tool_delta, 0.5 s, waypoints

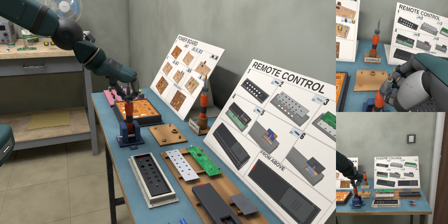R -114 272 738, 7 92 39, 98 0 -17, 1, tips 12 38 122, 23 62 126, 6 46 120. Base. Camera 431, 1 40 92, 100 -2 0

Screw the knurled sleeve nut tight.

R503500501500500500510t500492501i507505499m500510501 B500500500
